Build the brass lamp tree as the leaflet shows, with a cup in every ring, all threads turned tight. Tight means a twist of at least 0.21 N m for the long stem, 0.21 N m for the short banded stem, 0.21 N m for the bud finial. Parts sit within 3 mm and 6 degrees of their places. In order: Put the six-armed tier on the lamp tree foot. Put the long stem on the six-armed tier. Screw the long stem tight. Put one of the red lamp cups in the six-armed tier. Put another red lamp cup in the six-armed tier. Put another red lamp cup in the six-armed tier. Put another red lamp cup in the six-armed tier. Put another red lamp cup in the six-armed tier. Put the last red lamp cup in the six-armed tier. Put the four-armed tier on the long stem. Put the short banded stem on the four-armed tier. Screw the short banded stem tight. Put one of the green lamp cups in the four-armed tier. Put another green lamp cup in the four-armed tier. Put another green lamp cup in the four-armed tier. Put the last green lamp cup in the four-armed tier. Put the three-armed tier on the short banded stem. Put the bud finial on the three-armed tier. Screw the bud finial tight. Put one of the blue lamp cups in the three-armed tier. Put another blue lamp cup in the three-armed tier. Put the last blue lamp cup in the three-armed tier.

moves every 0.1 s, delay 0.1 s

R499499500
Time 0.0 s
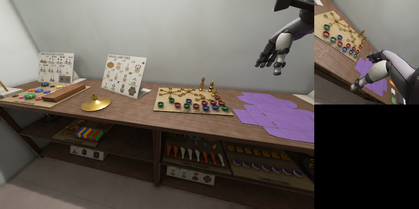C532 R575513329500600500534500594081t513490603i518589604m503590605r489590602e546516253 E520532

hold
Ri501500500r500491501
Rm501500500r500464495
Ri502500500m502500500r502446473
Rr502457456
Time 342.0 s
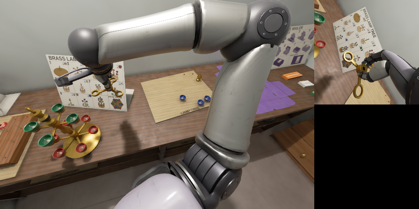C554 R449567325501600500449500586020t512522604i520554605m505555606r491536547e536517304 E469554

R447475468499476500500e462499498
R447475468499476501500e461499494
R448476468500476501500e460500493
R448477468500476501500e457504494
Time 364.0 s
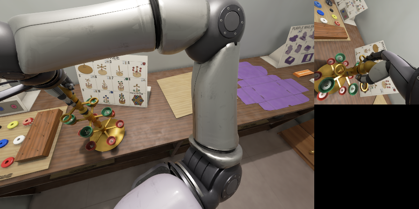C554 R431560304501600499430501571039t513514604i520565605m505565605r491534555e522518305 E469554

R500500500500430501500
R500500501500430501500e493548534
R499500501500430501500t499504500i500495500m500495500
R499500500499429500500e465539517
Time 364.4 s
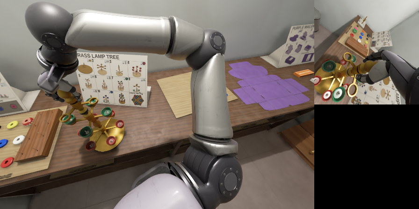C554 R432559304501600500400501497039t513514604i520565605m505565605r491534555e526533318 E469554

R499500499499432500500t500504500i500495500m500495500
R499500498499440501500t500504500i500495500m500495500
R499500498499457501500i500499500
R500499499500487501500t500503500m500501500e489505499
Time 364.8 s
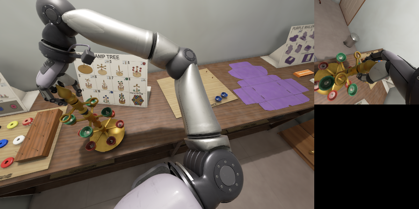C554 R432560304501600500431500427029t513518604i520560606m505559605r491534555e514544322 E469554

R501499499501518500500t500499500i500499500m500499500
R501499499501545500500t500506499i500495499m500496499r500500499
R501499499501560500500t501512497i499492498m500492498r500500497e542479499
R500499499500567500500t501516496i499491498m500491497
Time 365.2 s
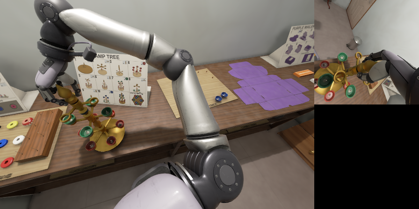C554 R432560304501600500428501431026t513520604i520558605m505558605r491534555e515543322 E469554

R500499499500570501500t502514496
R500499499500571501500t502514496i498490498m500491497r500500498e521455473
R500499499500571502500r500500498
R500500499500571501500r500500498e493454460
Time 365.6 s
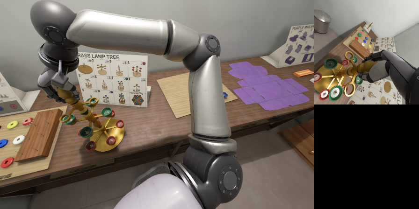C554 R432560304502600500400502504022t512522604i521557605m505557605r491534552e526531317 E469554

R500500499501571501500t503514496m500492497r500500498
R500499500501571500500e468463453
R500499500502571500500t503513497i499492498m500493498r500501498
R500499500502572500500t503512497e452481454
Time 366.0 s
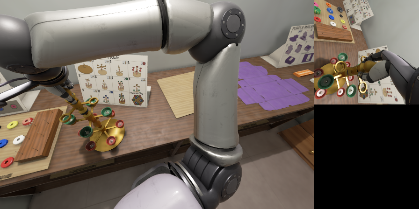C554 R432560304501600499435502576022t512522604i520557606m506556605r491534550e521516303 E469554

R500500500502572500500i499493498m499494498r500501498
R500500499501571500500t502511498m499495498r500501499e445501463
R500499499501568500500t502510498i499494498r500501499
R500499499501559499500t502510498i499495499m500496499r500501499
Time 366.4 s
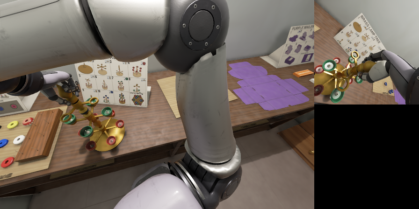C554 R432560304500600499513501599023t512521604i520556605m505556605r491535548e505512289 E469554

R500499499501542499500t501507499i499497499m500498499
R500500499501511500500t500502500i500499500m500499500r500499500e490505498
R500500500501481500500t500499500i500501500m500501500r500499501
R500500500500455500500t501497500i500502500m500502500
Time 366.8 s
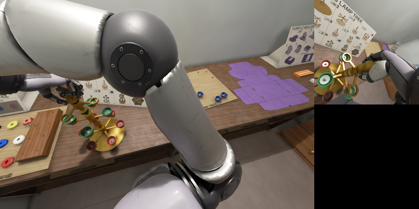C554 R432560304500600500562500579024t512520604i520557605m505557605r491536547e493515282 E469554

R500499500500440500500t500496500i500503500m500503500e546487523
R500499499500432500500t500495500i500506500m500506500r500500501
R501499499500430501500t500495500i500506500m500506500r500499504e555502540
R501499499500430501500t500498500r500499505
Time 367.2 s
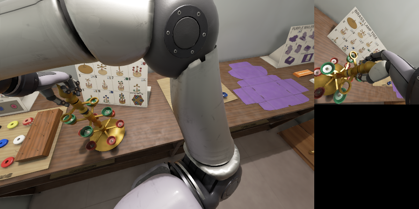C554 R432560304501600500506500600032t512516604i520561605m505560605r491535548e506512289 E469554

R500499499500430501500r500499505e547522548
R500499499500430500500r500500504
R500500500500430500500e530540548
R500500500500430500500
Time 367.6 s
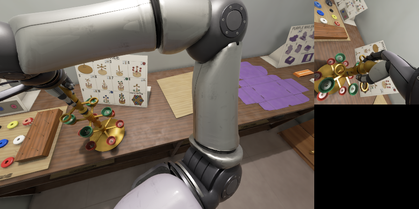C554 R432560304501600500430501571038t512514604i520565605m505564605r491534554e522517304 E469554

R499500501500430501500r500500501e506549541
R499499500500430501500m501500500
R499500500500430501500t500505500i500495500m501495500
R499500500500429500500e466540517
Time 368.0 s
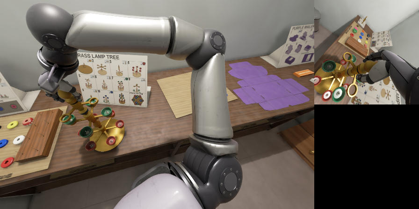C554 R432560304501600500400501497038t512514604i520565605m505564605r491534555e526532318 E469554

R499500499499432500500t500505500i500494500m500494500
R499500499499440501500t500504500i500495500m500496500
R499500499499452501500t501500500i500499500m500499500
R500499498500470501500t501504499i499498499m500498499r500500499
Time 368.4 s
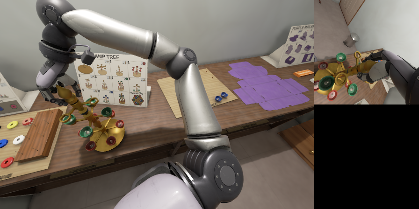C554 R432560304501600500431500427027t512519604i520559606m506559606r491534555e514544322 E469554

Rt501510498i499495499m500495498r500500498
R501499499t501516496i499492498m499492497r500500497
Rt501514496
Rt501515496i499490498m500491497r500500498
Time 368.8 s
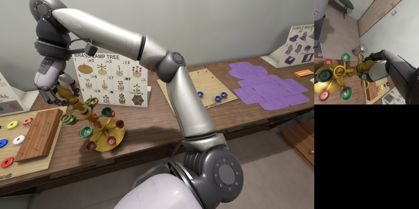C554 R432560304500600500453500412023t513522604i520558605m505557605r491534554e508545321 E469554

Rr500500498
Rt500515496r500500498
R501499499500504500500t500514496i499491498r500500498
R501499499500517500500t500513497i499492498m500493498r500500498e513498504
R501499499500532500500t500511497i499493498m500494498r500501498
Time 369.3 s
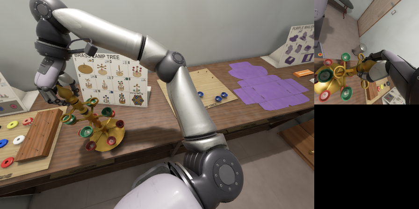C554 R432560304500600500450500413022t513522604i520557605m505557605r491534550e508545321 E469554

R501499499500549500500t501510498i499494499m500495499r500501498e538487504
R500500499500561500500t502508498i499495499
R500500499500568500500t502507499i499496499m500496499r500501499e540469490
R500500499500570501500t502506499r500501499
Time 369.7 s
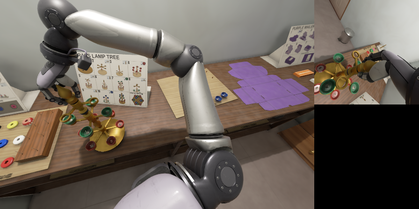C554 R432560304501600501411501454023t512522604i521557606m506557605r491535548e519541322 E469554

R500500499500570501500t502505499i499496499m500497499e520456473
R500500499500570501500i499497499
R500500499500571501500r500500501e492453460
R500500499501571501500t503507499i499496499m499496499
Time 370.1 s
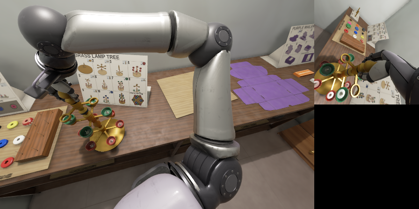C554 R432560304501600499406501533024t512521604i520558605m506557605r491536547e527527314 E469554

R500499499501572500500t503509498i499494499m499495498e467463452
R500499500502572500500t503512497i499493499m499493498r500500499
R499500500502572500500m500494498e451482453
R499500500502571500500t502511497
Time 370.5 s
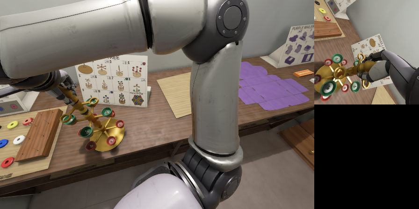C554 R432560304500600499461501592023t513521604i520557605m505556605r491536548e518514299 E469554

R499500500501571500500t502509498i499495499m500497499
R499500500501568500500t502508498i499496499e446510470
R500499499501560499500i499497499m500498499
R500500499501543499500t502505499i499498499
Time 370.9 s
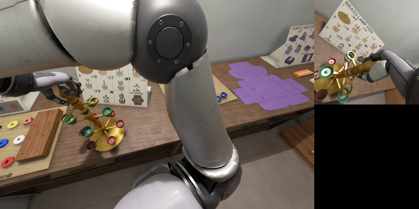C554 R432560304499600499541501591023t512520604i520557605m505556605r491536547e500512285 E469554

R500500499501512499500t501501500i500499500m500499500
R500500500500481500500t500499500i500501500m500501500e513495505
R500499500500455500500t500497500i500502500m500502500
R500499500500440500500t500496500i500503500m500503500e547488524
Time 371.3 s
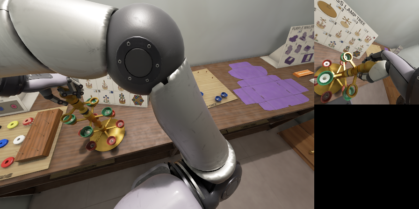C554 R432560304500600500550500587026t512519604i520558605m505558605r491536547e495514283 E469554

R500499499500433500500t500495500i500506500m500506500r500500501
R501499499500430500500t500495500i500506500m500506500r500499504e554501540
R501499499500430500500t500497500
R500500499500430500500t500499500r500499505e548522548
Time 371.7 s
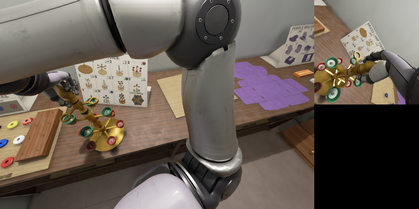C554 R432560304501600500474500597037t512514604i520564605m505564605r491535549e511511292 E469554

R500500499500430500500r500499504
R500500500500430501500r500499504e531540549
R500499500499430501500
R500499501499430501500e507549542
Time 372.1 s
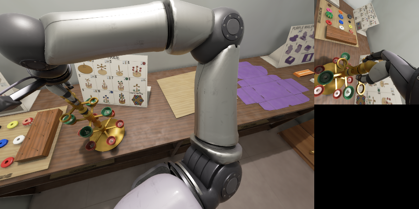C554 R432560304501600500411501546039t512513604i520565605m505565605r491534555e525520308 E469554

R499500501500430500500
R499500501500430500500t500505500i500495500m501495500e478546527
R499500500500430500500
R499500499499432500500t500505500i500495500m500495500
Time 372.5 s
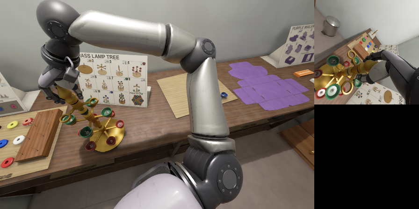C554 R432560304501600501406501467034t512515604i520563605m505562605r491534555e524536320 E469554

R499500498499440501500t500504500i500495500m500495500
R499500498499456501500t500504500e465515497
R500500498500487501500t500501500i500498500m500499500
R501499499500518500500t501506499i499496499m500498499r500500499
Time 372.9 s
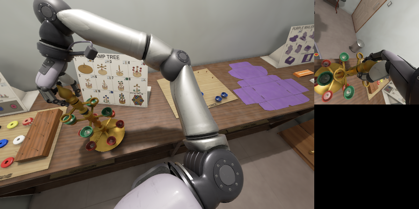C554 R432560304500600500444500417026t513520605i520559606m505557606r491534555e511544322 E469554

R501499499500545500500t501513496i499494498m500495497r500500497e535486503
R501499499500560500500t502515496i499492498m500493497
R500499499500568500500e541468490
R500499498500570501500t502515496i499490498m499491498r500500498
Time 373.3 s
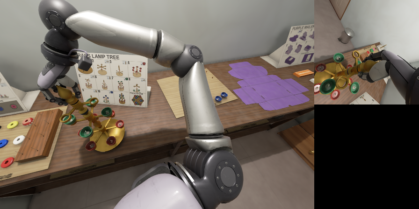C554 R432561304501600500411501454023t512522604i520558605m506557605r491534553e519541322 E469554

R500499498500571501500r500500498e520455472
R500499499500571501500t503515496r500500498
R500499499501571501500t504513497i498492498m500493498r500500498e492453458
R500499499501571501500t504511497i498493498m500495498r500501498
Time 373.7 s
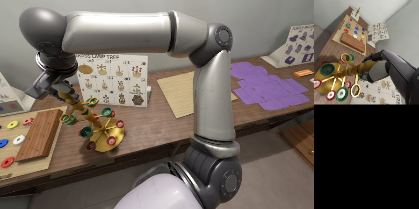C554 R432560304502600499406502533022t511522604i521557605m505556605r492534550e527527314 E469554

R500499499502571501500t503509498i499495498m500496498r500501498
R499499499502572501500t503507499i499495499m500497499e458471450
R499499499502572500500r500501499
R499499500502572500500t502511498i499493499m500495499r500501499
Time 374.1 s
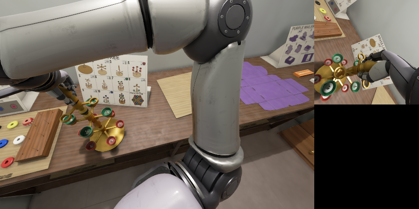C554 R432560304501600499461501592023t512521604i520557605m505556605r491535548e518513298 E469554

R499499500502571500500i499494498e445502462
R500499500502569500500t502509498i499495499m500497499r500501499
R500500500501560500500t503507498i499497499m500498499
R500500499501543500500t502505499i500498499m500499499
